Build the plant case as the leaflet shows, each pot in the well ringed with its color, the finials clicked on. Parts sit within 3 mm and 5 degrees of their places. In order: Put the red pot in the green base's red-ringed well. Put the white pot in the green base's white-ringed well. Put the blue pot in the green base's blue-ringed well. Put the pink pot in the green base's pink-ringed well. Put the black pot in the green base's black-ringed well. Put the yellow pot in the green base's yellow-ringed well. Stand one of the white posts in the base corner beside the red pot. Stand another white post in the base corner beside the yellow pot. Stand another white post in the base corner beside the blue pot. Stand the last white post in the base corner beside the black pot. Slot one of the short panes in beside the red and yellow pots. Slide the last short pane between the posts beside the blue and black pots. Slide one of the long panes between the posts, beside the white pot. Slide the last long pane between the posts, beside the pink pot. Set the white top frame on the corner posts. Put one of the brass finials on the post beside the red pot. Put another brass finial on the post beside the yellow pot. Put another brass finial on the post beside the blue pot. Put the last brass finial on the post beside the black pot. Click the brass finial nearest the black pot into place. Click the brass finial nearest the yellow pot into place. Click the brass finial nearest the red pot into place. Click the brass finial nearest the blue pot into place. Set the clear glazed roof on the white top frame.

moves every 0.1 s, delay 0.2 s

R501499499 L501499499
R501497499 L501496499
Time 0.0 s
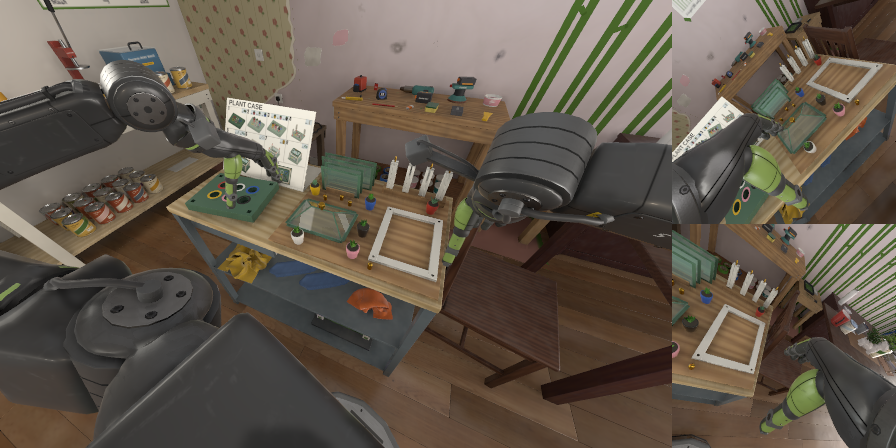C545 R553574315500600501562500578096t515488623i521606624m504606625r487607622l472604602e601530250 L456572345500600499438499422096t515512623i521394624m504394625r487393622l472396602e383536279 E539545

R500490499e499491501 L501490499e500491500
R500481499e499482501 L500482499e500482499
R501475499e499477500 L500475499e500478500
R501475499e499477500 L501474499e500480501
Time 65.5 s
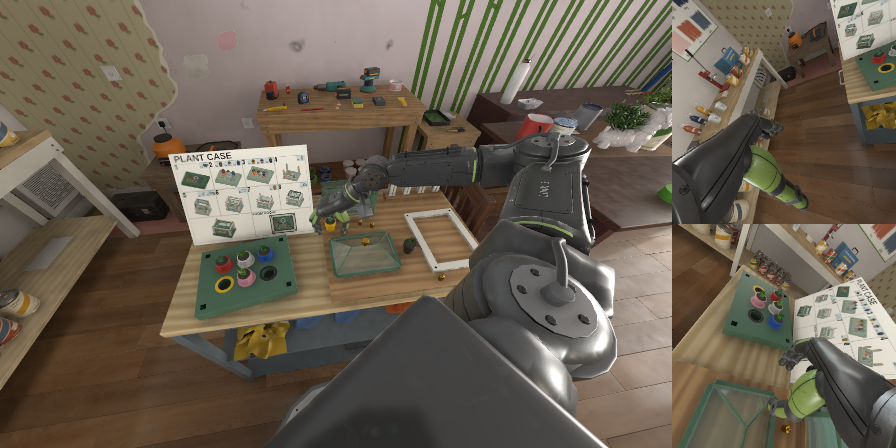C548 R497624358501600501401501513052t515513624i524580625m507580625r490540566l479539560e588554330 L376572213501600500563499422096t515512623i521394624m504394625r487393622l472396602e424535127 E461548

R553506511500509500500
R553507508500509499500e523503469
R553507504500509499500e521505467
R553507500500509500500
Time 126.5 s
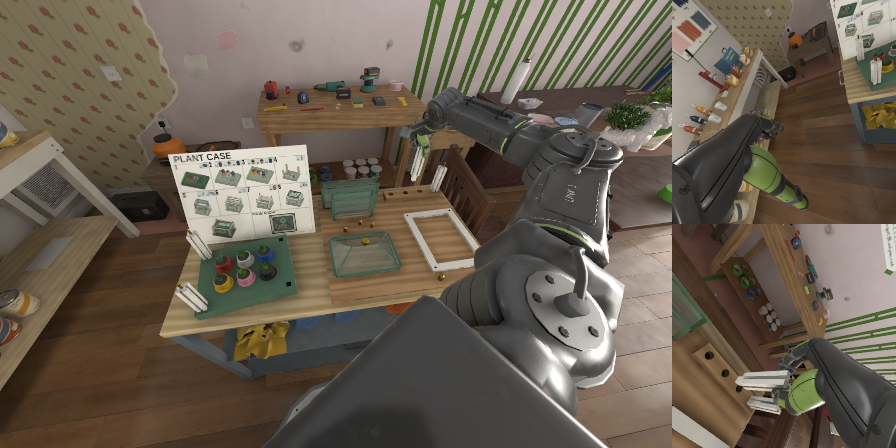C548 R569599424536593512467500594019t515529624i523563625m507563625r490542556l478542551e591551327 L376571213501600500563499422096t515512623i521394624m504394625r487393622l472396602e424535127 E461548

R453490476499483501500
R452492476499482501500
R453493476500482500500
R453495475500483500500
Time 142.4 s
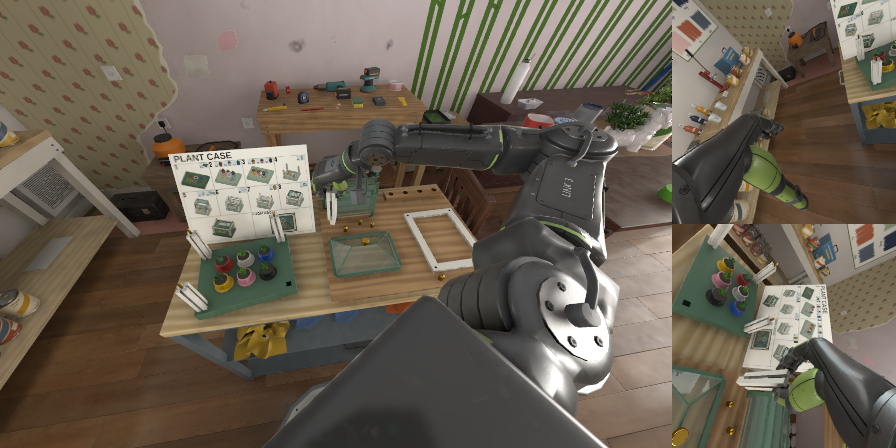C548 R493599365508593537402501518019t515530624i523565625m506565625r490542556l478542551e588549330 L376571213501600500563499422096t515512623i521394624m504394625r487393622l472396602e424535127 E461548

R469513461500486500500e473495516
R471515460500486500500e472497515
R474516460500486500500e472499514 Le500500500
R478516462499487500500
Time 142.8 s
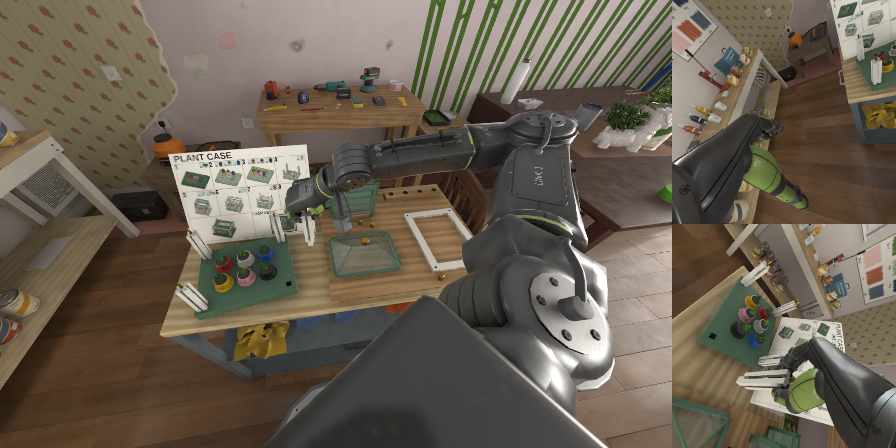C548 R478604348499593538400501496019t515530624i523565625m506565625r490542556l478542551e577547337 L376572213501600500563499422096t515512623i521394624m504394625r487393622l472396602e424535127 E461548

R482513468499489501500
R488513474500492501500
R492509481500494501500
R495506487500496500500
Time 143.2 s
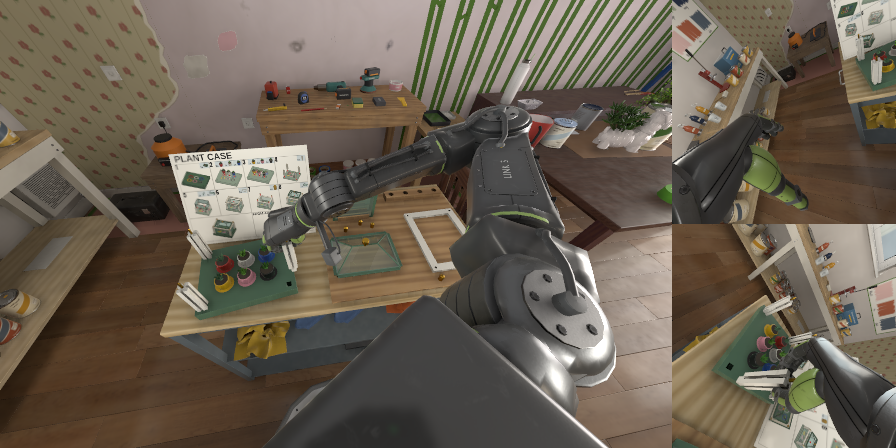C548 R468612332492593537403501477019t515530624i523565625m506565625r490542556l478542551e565548342 L376572213501600500563499422096t515512623i521394624m504394625r487393622l472396602e425535127 E461548

R498503494500498500500
hold
R501499500
hold
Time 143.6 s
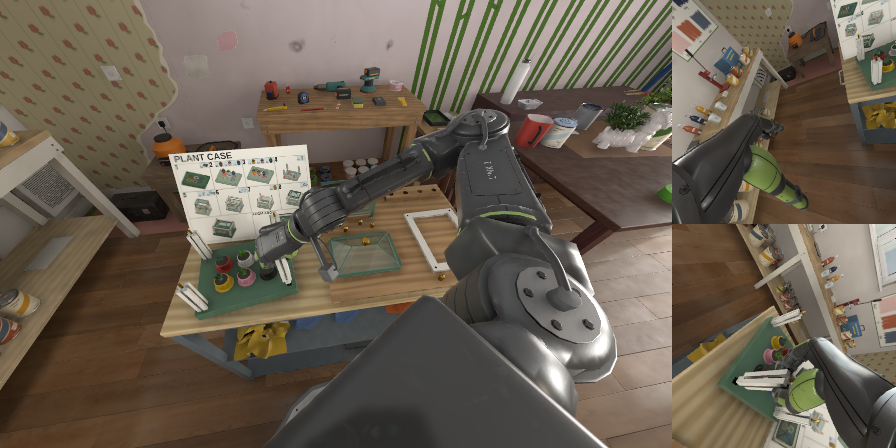C548 R465615326490592537404501471019t515530624i523565625m506565625r490542556l478542551e560550344 L376572213501600500563499422096t515512623i521394624m504394625r487393622l472396602e425535127 E461548

R501500500
R501503502499500500500
R500505504498500500500
R500506503498500500500
R501505502
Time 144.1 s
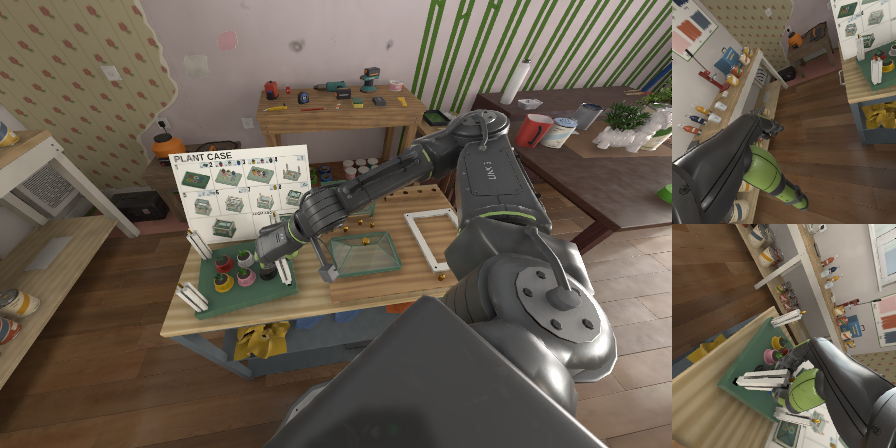C548 R465615326489593536404500471019t515530624i523565625m506565625r490542556l478542551e561550344 L376572213501600500563499422096t515512623i521394624m504394625r487393622l472396602e425535127 E461548

R501505501
R501506500
R501511499
R500515500
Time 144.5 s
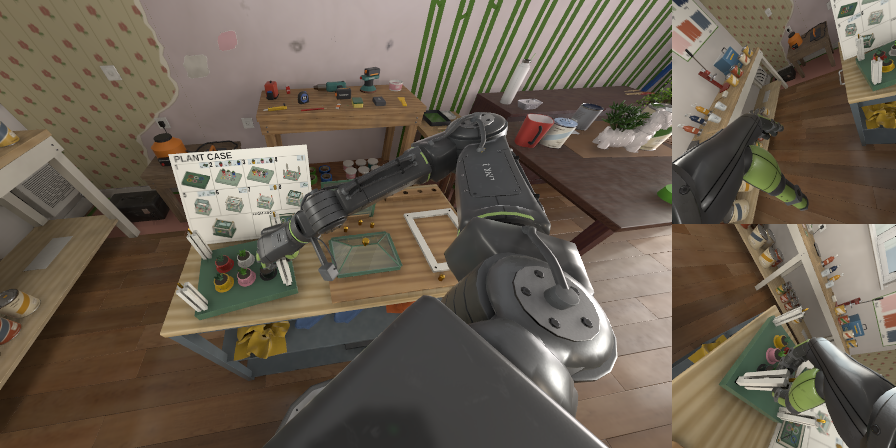C548 R464618327490593534404500471019t515530624i523565625m506565625r490542556l478542551e561551344 L376572213501600500563499422096t515512623i521394624m504394625r487393622l472396602e425535127 E461548

R500512500
R501507500
R501503500
hold
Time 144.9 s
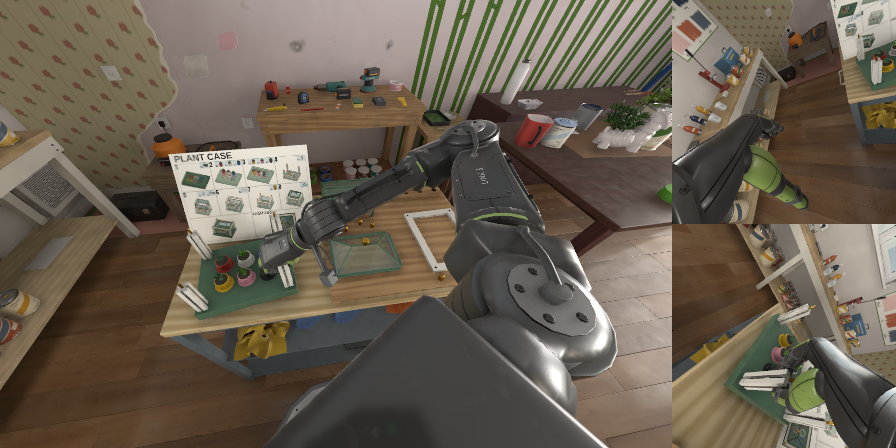C548 R464624327490593534404500471019t515530624i523565625m506565625r490542556l478542551e560554344 L376572213501600500563499422096t515512623i521394624m504394625r487393622l472396602e425535127 E461548

hold
Rt500507498i500497499m500496499r500501500
Rt500501500i500499500m500499500r500500499
Rt500498500i500502500m500502500r500499500
Rt500496500i500504500m500504500r500499500
Rt500492500i500509500m500508500r500499502l500499501
Rt500492500i500507500m500507500r500501504l500499503
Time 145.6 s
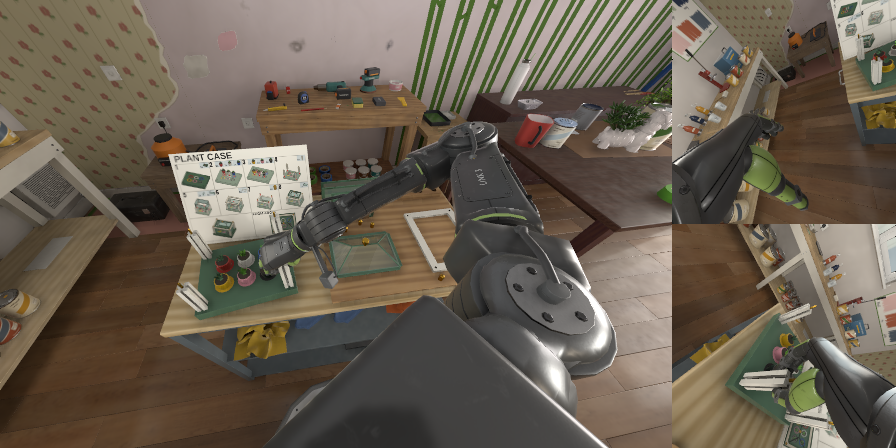C548 R464624327490593534404500471022t515529624i523565625m506565625r490542556l478542551e560555344 L376572213501600500563499422096t515512623i521394624m504394625r487393622l472396602e425535127 E461548

Rr500500505l501498506
Rt500498500r500499504
R501493500r500497504l500499502e499493501
R500482501r500498503l500500502
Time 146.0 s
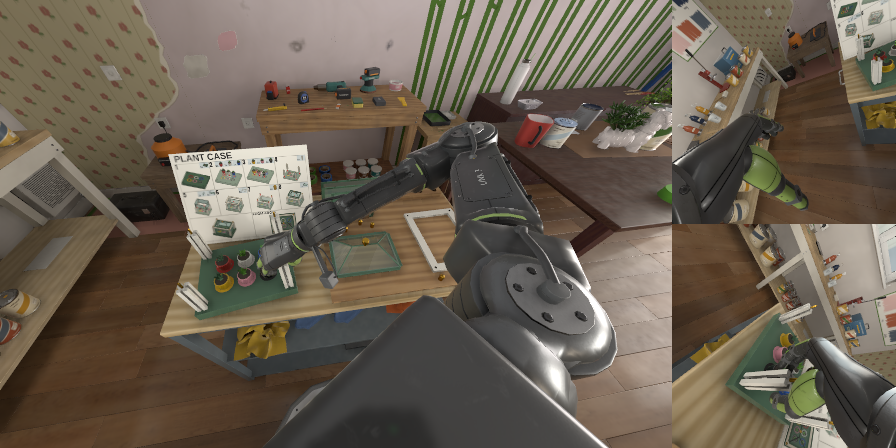C548 R464625327490593534404500471037t515521624i523573625m506573625r490541559l478540554e560555344 L376572213501600500563499422096t515512623i521394624m504394625r487393622l472396602e425535127 E461548

R501472506499503501500r500500502
R505467517499510502500r500500502l501499502
R508471526498515504500t500511500i500490500m500489500r500501502l501500502
R510481531497517504500t500512500i500489500m500488500r500501502
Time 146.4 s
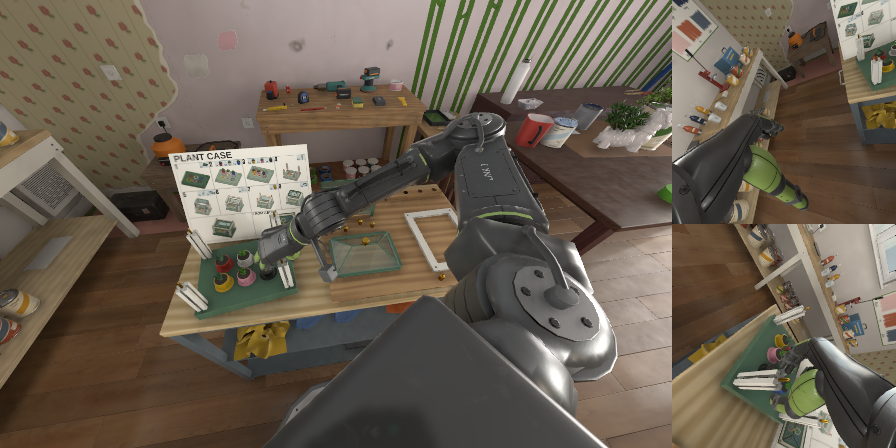C548 R464617328490593534404499472038t515520624i523573625m506574625r490539564l478539557e561550344 L376571213501600500563499422096t515512623i521394624m504394625r487393622l472396602e425535127 E461548

R511490533498518504500i500489500m500489500
R511495532498518504500t501506498i500497499m500497498r500501500
R512498531498518505500t500501500i500498500m500498500
R513499531498518505500t501506498i500496499m500496499
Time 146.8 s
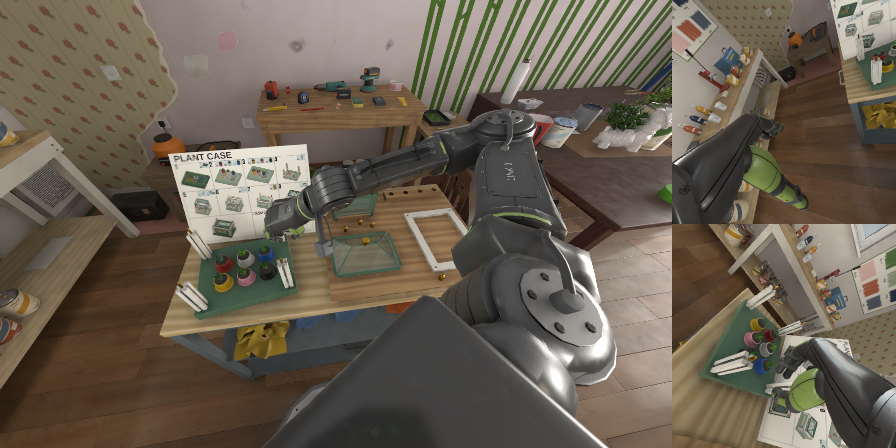C548 R468609340493594533400493497017t515531624i523563625m506563625r490540566l479539559e569549341 L376571213501600500563499422096t515512623i521394624m504394625r487393622l472396602e424535127 E461548

R515501530498518504500t502515495i499491498m500491497r500500497l500500498e510501495
R516502529498518504500t500499500i500499500m500500501r500500501l500500501
R517504529498518504500t500502500i500499500m500499500r500499500l500499500
R517505528497517504500t499491503i501505501m500505502r500500502l500500501
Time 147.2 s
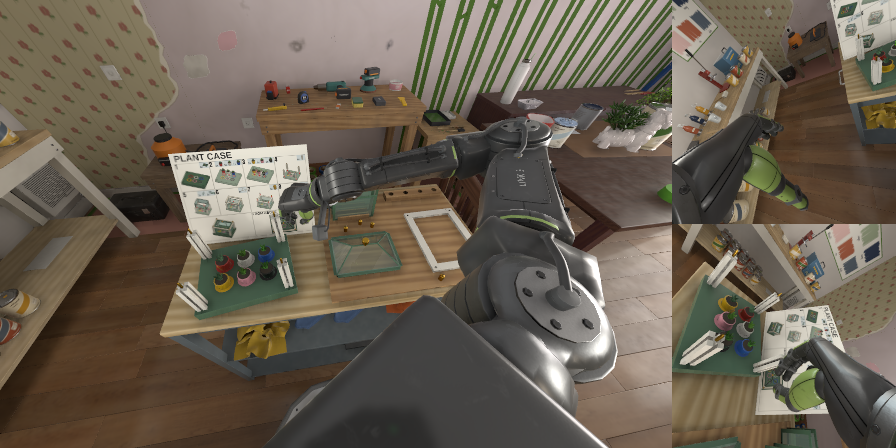C548 R474609354495595531404487524005t516538622i523558624m506558624r490540565l479539559e575551338 L376572213501600500563499422096t515512623i521394624m504394625r487393622l472396602e425535127 E461548

R518504528497518504500i500503501
R519504527498518504500
R521505526498518504500t500498501
R522506525498518504500
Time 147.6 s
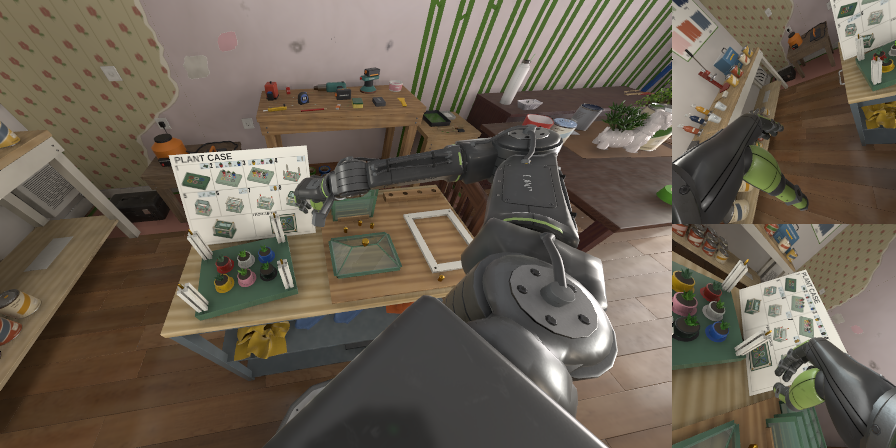C548 R481612366497596528415483550010t515535623i524560625m506560625r490540566l479539559e579553336 L376572213501600500563499422096t515512623i521394624m504394625r487393622l472396602e425535127 E461548

R522506524498518504500
R523506524498518504500
R524507523498518504500
R525507522498518504500
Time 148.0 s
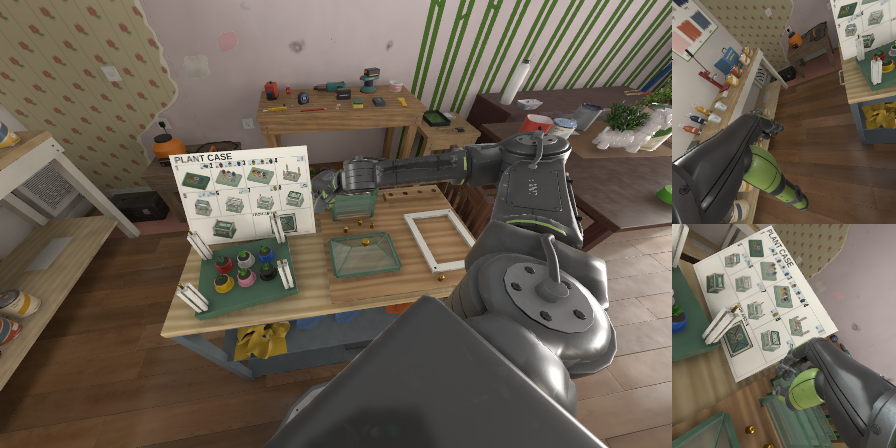C548 R491614377498597525433480572013t515533624i523561625m506561625r490540566l479539559e582555334 L376572213501600500563499422096t515512623i521394624m504394625r487393622l472396602e425535127 E461548

R525506522498518504500
R526506521498518504500
R526506519498517504500
R525504517498516504500
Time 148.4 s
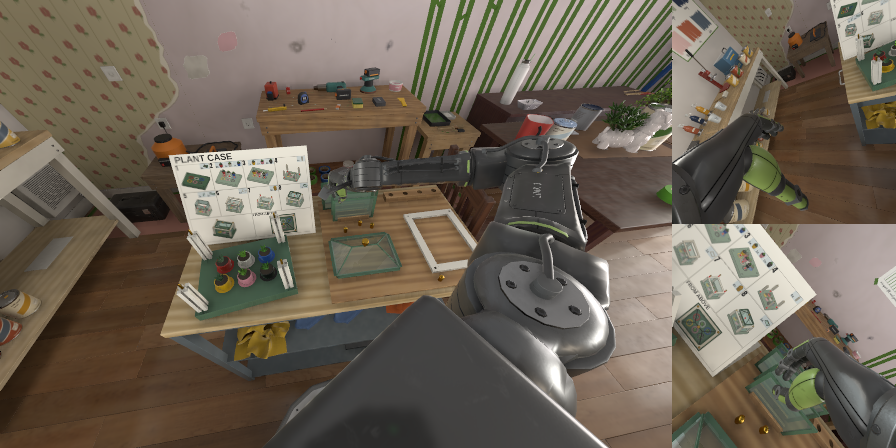C548 R501617387498597523457479588013t515533624i523561625m506561625r490540566l479539559e584556332 L376572213501600500563499422096t515512623i521394624m504394625r487393622l472396602e425535127 E461548

R522503514498514503500
R516501510499510502500
R509500505500506501500
R504499502
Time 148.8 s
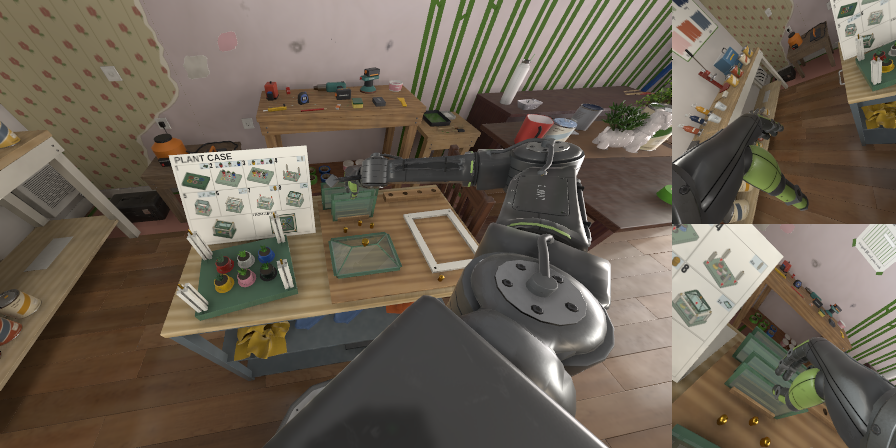C548 R512620395498598520480480596013t515533624i523561625m506561625r490540566l479539559e586556331 L376572213501600500563499422096t515512623i521394624m504394625r487393622l472396602e425535127 E461548

hold
hold
R500510500499500500500
R500520501499501500500
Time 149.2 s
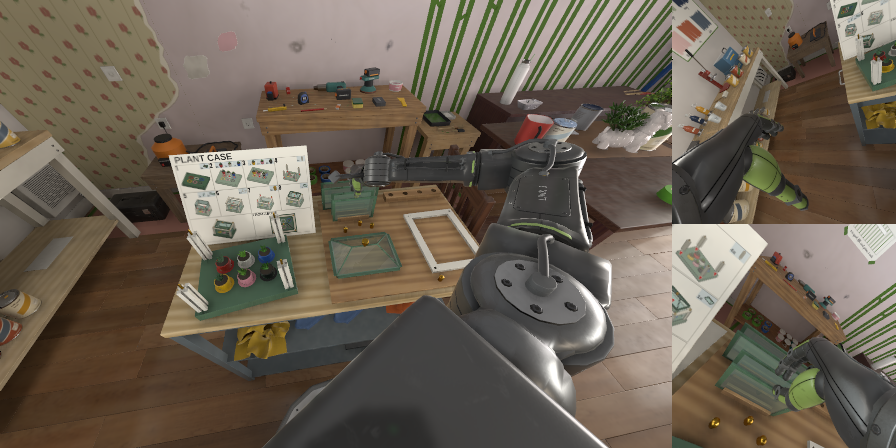C548 R515620397498598520486480597013t515533624i523561625m506561625r490540566l479539559e587556331 L376572213501600500563499422096t515512623i521394624m504394625r487393622l472396602e425535127 E461548

R500521501499501500500e493502506
R500516500
R500508500
hold
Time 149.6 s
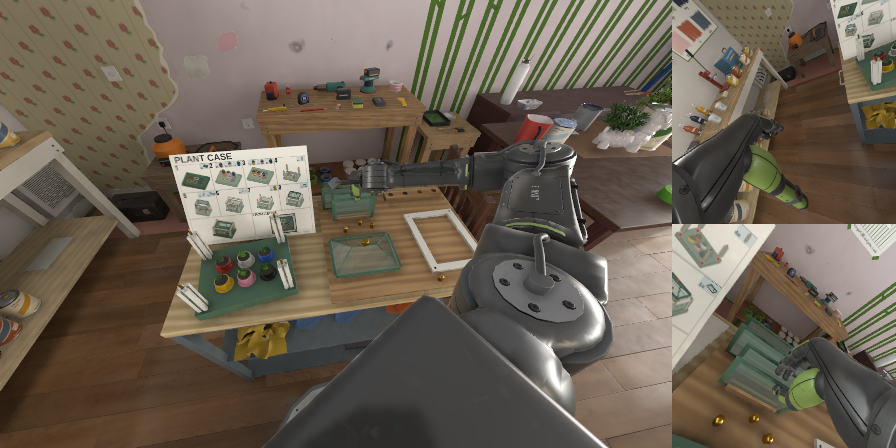C548 R515626397498598518487482597013t515533624i523561625m506561625r490540566l479539559e585557332 L376572213501600500563499422096t515512623i521394624m504394625r487393622l472396602e425535127 E461548

hold
Rt500505500i500495500m500495500
hold
Rt500505500i500495500m500495500
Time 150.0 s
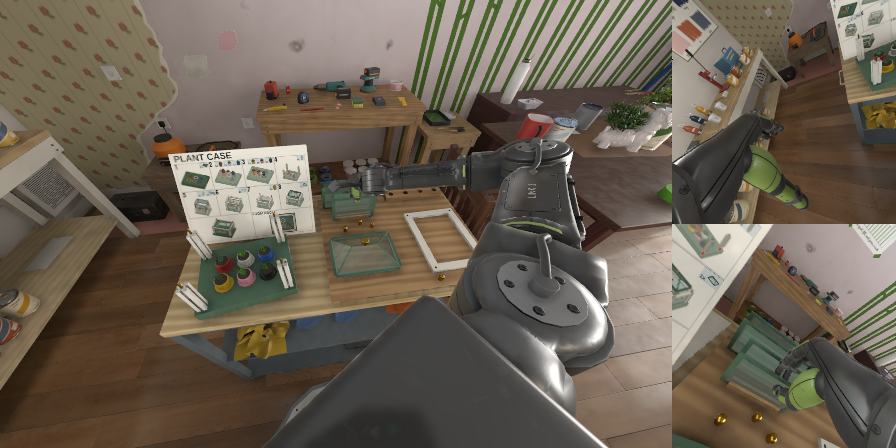C548 R515628397498598518487482597013t515533624i523561625m506561625r490540566l479539559e584557333 L376571213501600500563499422096t515512623i521394624m504394625r487393622l472396602e424535127 E461548

Rt500505500i500494500m500495500
Rt500504500i500495500m500495500
Rt500501499i500498499m500499499
Rt502523490i498490495m499490494r500500498l500500499
